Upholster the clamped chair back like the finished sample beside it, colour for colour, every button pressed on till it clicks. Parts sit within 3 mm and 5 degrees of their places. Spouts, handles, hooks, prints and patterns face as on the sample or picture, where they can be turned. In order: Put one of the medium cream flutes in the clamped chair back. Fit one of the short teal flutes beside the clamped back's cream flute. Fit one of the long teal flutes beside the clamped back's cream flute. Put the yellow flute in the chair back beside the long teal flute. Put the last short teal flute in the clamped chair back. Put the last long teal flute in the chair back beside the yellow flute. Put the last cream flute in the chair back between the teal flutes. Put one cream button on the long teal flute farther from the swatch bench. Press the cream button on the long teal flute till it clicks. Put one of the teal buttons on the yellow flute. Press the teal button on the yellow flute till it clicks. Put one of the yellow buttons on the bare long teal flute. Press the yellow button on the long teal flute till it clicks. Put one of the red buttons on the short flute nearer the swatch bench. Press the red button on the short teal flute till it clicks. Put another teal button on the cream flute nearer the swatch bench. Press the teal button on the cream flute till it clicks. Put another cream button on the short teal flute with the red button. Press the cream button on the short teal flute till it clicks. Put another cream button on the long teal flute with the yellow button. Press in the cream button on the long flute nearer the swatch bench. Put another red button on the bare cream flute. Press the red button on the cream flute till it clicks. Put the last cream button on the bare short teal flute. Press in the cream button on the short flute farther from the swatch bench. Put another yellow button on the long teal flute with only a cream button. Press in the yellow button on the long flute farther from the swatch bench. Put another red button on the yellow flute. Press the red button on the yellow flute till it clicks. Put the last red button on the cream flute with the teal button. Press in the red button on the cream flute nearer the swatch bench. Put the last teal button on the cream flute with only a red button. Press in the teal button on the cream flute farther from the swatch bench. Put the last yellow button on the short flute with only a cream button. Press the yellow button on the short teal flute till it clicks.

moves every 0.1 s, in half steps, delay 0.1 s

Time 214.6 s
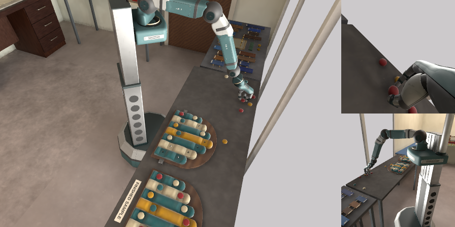C548 R621741501500600500595500468014t515526624i515565626m506543571e551612521

R434450441501514502500
R414470422500520500500
R406484416500522500500
R405492414501522502500
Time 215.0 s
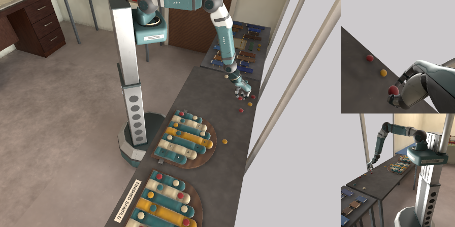C548 R609730491500600500591500459014t515526624i515565626m506543571e546598514

R404494412501524502500
R401496412500524500500
R401496412498524501500
R400498414500526500500
